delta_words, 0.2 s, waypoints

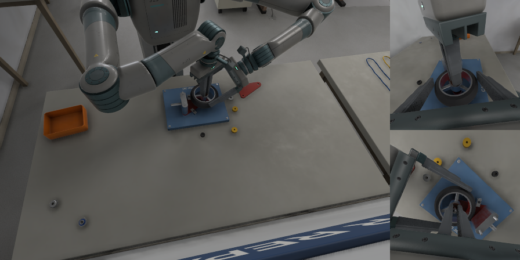R 56 652 526, -1 100 0, -73 -1 -68, 12. L 61 656 527, -83 45 -34, -38 0 93, 118. Base. Camera 1508, 2 88 47, 100 -2 0

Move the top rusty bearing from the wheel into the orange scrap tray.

R up 16 tipaway 0 close 12 L down 17 near 1 tipaway 1 tipright 1 close 10 B500500500
